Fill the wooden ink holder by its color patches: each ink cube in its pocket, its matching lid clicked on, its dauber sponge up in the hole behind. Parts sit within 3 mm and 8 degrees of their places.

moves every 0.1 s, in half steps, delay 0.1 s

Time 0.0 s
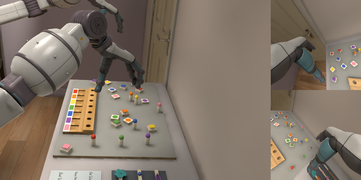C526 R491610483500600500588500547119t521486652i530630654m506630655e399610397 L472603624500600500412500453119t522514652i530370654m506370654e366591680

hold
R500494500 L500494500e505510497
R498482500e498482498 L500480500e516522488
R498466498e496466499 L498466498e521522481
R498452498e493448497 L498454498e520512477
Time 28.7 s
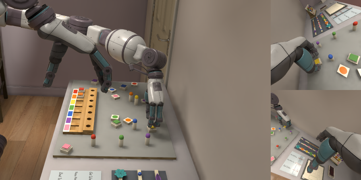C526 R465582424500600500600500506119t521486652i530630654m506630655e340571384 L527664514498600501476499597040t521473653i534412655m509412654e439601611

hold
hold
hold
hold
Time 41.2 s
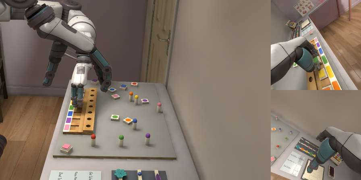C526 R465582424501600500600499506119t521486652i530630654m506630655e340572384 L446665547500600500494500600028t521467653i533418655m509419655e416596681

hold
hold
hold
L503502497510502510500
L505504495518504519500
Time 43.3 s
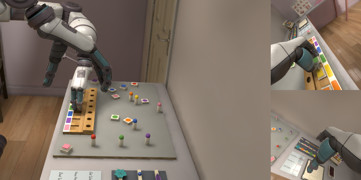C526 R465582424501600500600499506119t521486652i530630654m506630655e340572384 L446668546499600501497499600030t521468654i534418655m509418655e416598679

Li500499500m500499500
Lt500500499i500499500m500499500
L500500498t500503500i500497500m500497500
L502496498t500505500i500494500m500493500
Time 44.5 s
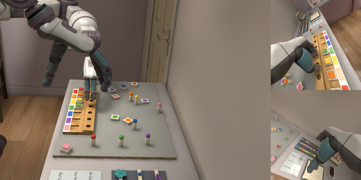C526 R465582424501600500600499506119t521486652i530630654m506630655e340572384 L459661561499600501470499595041t521473653i534412655m509412655e410592688

L558500571500462498500e468486533
L559502573500462498500
L557506574500462500500
L556506572502462500500
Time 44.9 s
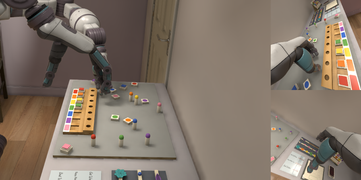C526 R465582424501600500600499506119t521486652i530630654m506630655e340572384 L471661576499600500445499583041t521472653i534412655m509412655e403591696

L558508571502462498500
L558508571502462498500e481498516
L559508573502462500500e486498511
L556506572500464500500e486500511
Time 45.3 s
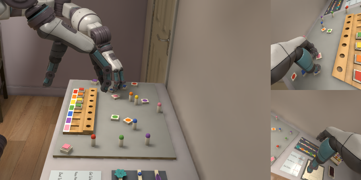C526 R465582424501600500600499506119t521486652i530630654m506630655e340572384 L483663592499600500424499565041t521472653i534412655m509412655e398591700

L556508570500464498500e491504506
L551510565502466498500e493504506
L539506547502474498500
L525504529502484498500
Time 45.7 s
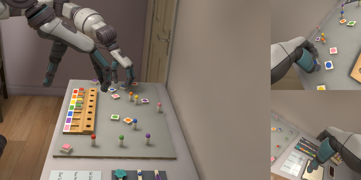C526 R465582424501600500600499506119t521486652i530630654m506630655e340572384 L495664606499600499410499543041t521472653i534412655m509412655e395591702

L511502512502492498500
L503502503
hold
hold
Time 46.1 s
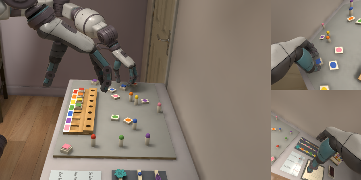C526 R465582424501600500600499506119t521486652i530630654m506630655e340572384 L497665608500600500408500538041t521472653i534412655m509412655e395592702

L500514498
L498530498
L498532500
L500522500
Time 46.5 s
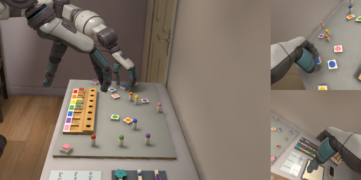C526 R465582424500600500600500506119t521486652i530630654m506630655e340572384 L497669608500600500408500539041t521472653i534412655m509412655e395594702

L500512500
hold
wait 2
Lt500496500i500504500m500504500
Lt500493500i500508500m500508500
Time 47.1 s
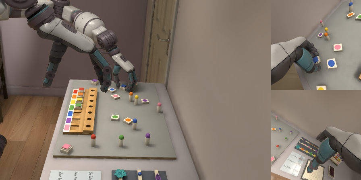C526 R465582424501600500600499506119t521486652i530630654m506630655e340572384 L497671608500600500408500539041t521472653i534412655m509412655e395595702

Lt500490500i500510500m500510500
Lt500495500i500506500m500506500
Lt501497499i500501499m500501499
Lt501492498i499503499m500503498
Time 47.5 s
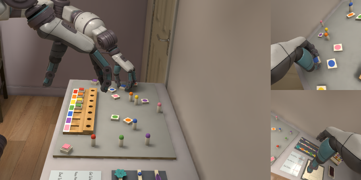C526 R465582424501600500600499506119t521486652i530630654m506630655e340572384 L497671608500600500408500539029t521468654i534419655m509419656e395595702

Lt502487496i499505498m500505497
hold
L500496498t501487497i499508498m500507498
L497486495500502500500
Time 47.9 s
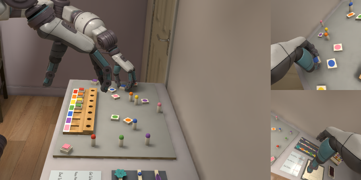C526 R465582424500600500600500506119t521486652i530630654m506630655e340572384 L497671608500600500408500539028t521467653i534418655m509418654e395595702

L487474478500510500500
L472464455500518500500e507476496
L458460435500526500500
L451458425500532500500
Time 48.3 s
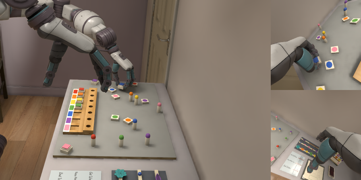C526 R465582424500600500600500506119t521486652i530630654m506630655e340572384 L494666604500600500411500545028t521467653i534419655m509419655e396593701

L446468419500536500500
L446478418500536502500
L448488417500536502500e526494478
L448494417498534502500e529496473
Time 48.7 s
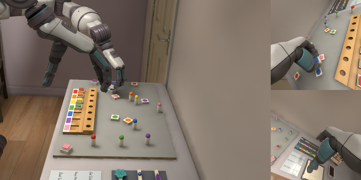C526 R465582424500600500600500506119t521486652i530630654m506630655e340572384 L482659587500600501424500565028t521467653i534419655m509419655e399590699

L448498417498534500500e531498471
L446502418498536500500e532502469
L446502418500536502500e536500466
L446500419500534502500
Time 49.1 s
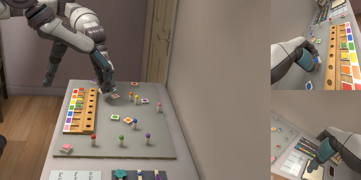C526 R465582424500600500600500506119t521486652i530630654m506630655e340571384 L471658570501600500444500583028t521467653i534419655m509419655e406590693

L448500417500534500500
L448500417498534500500
L446500418498536502500e540504448
L446500419500536502500e541502444
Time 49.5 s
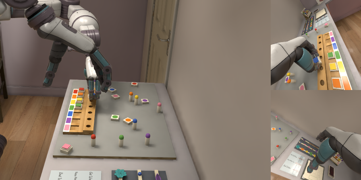C526 R465582424500600500600500506119t521486652i530630654m506630655e340571384 L460659552501600501466500594028t521467653i534419655m509419655e414591683

L451508425500532500500e538506447
L458524435498528500500
L470532455498520500500
L485536477500510502500
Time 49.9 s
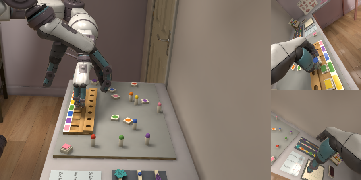C526 R465582424500600500600500506119t521486652i530630654m506630655e340571384 L449661537501600500490500599028t521467653i534419655m509419655e422593672

L494530491
hold
L500502500
hold
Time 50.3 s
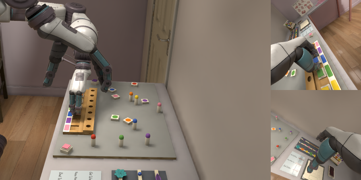C526 R465582424500600500600500506119t521486652i530630654m506630655e340572384 L447666533500600501494499600028t521467653i534419655m509419655e424596669

hold
L503500495508502509500
L506502491516502517500
L506502491513502514500
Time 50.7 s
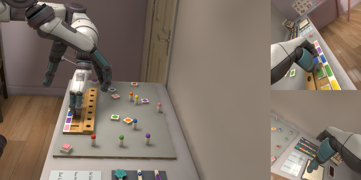C526 R465582424501600500600499506119t521486652i530630654m506630655e340572384 L447666533496600504495496600028t521467653i534420655m509419655e424596667

L503506495
L502504500
L502504500t501486497i499506499m499506498
L500506502492498491500e491500516
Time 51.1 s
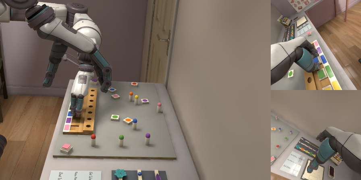C526 R465582424500600500600500506119t521486652i530630654m506630655e340572384 L448667532492599508496491600028t521467653i534420655m509420655e427595663

L497508503486500483500
L495504505489500486500
L497504503495500495500
hold
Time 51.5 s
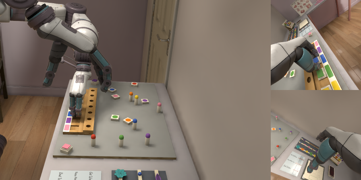C526 R465582424501600500600499506119t521486652i530630654m506630655e340572384 L447668533500600502495498600028t521467653i533420655m509420655e424596667

hold
L500502500
hold
Lt501489498i500504499m500504499
L500500500t500496499i500501499m500501499
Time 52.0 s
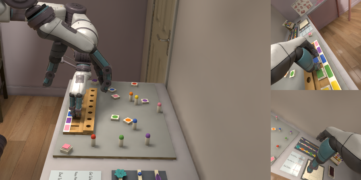C526 R465582424501600500600499506119t521486652i530630654m506630655e340572384 L447668533500600501495499600028t521467653i533420655m509420655e424597667

L500500498t500501500i500499500m500499500
hold
Lt500501500i500499500
Lm500499500
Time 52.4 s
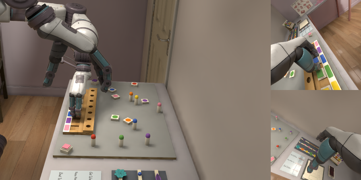C526 R465582424500600500600500506119t521486652i530630654m506630655e340572384 L447668532500600501495499600031t521469654i534418655m509418655e424597667

L502500498t500503500i500497500m500497500
Lt500506500i500493500m500493500
L500496498t500504500i500494500
L500482500t500501500m500497500
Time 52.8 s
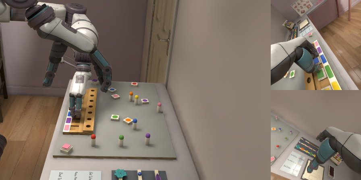C526 R465582424500600500600500506119t521486652i530630654m506630655e340572384 L447668532500600501495499600040t521473653i534413655m509413655e424597667

L500468502t501499500
L501464516500494500500
L504468536500486500500
L507482562500476500500t500499500i500501500e465478558
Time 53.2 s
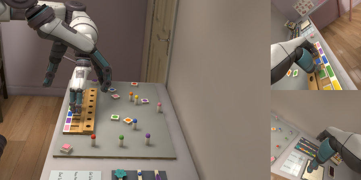C526 R465582424500600500600500506119t521486652i530630654m506630655e340572384 L448662534500600501492499600042t521473653i534411655m509412655e424594668

L510494584500466500500e451482576
L510500594500462500500e441494580
L510500596500462500500e437496579
L510500596500462500500e433496578
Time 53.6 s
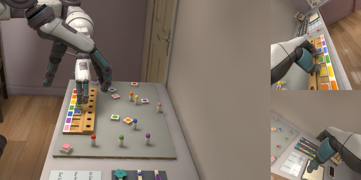C526 R465582424501600500600499506119t521486652i530630654m506630655e340572384 L450661552500600501468499595040t522472653i534412655m509412655e414591683

L512500596500462500500e433496570
L512502596500462500500e432498564
L510504596502462500500
L510506596502462500500
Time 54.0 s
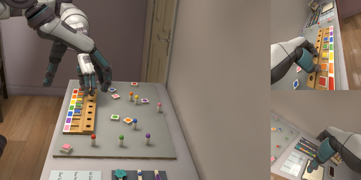C526 R465582424501600500600499506119t521486652i530630654m506630655e340572384 L452661572499600500443499582040t522472653i534412655m509412655e400591698

L510506594500462500500
L510508594500462500500e432500545
L510508594502462500500e435498540
L512508594502462500500e438498536
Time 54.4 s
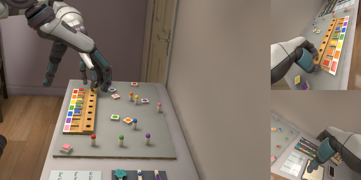C526 R465582424501600500600499506119t521486652i530630654m506630655e340572384 L454662592499600500422499563040t522472653i534412655m509412655e385592710

L512508594500464502500e436498536
L509508592500464500500e441498529
L510508586502466500500
L506506564502474500500
